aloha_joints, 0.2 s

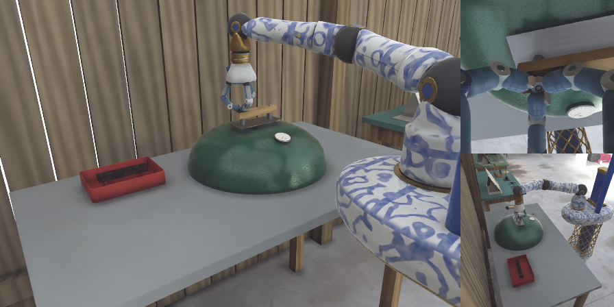R joints 26 81 94 59 96 -98 -14, 660 39 192, 0 0 -100, -66 -75 0, 11, tips 0 -15 131, 12 7 131, -10 6 129. Torso joints 562. Base. Camera -260 693 481, 78 -51 -36, -56 -83 -3
[0.447, 1.415, 1.634, 1.036, 1.671, -1.706, -0.246, 0.08, 0.000, -0.015, 0.131, 0.012, 0.007, 0.131, -0.010, 0.006, 0.129, 0.562, 0.000, 0.000, 0.000]

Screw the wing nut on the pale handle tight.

[0.440, 1.401, 1.607, 1.023, 1.696, -1.693, 0.237, 0.00, 0.000, -0.013, 0.130, 0.008, 0.004, 0.128, -0.008, 0.005, 0.128, 0.562, 0.000, 0.000, 0.000]
